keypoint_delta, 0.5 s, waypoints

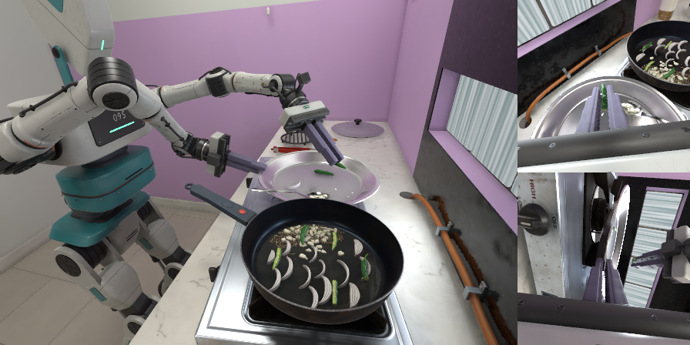R -12 345 700, 92 27 -28, 26 -96 -8, 6. L 173 276 598, 44 60 -66, -83 -1 -56, 12. Camera 487, -3 45 89, 100 6 0

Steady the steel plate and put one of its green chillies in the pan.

R500500500501493500498503500 L393503355505498502497498496
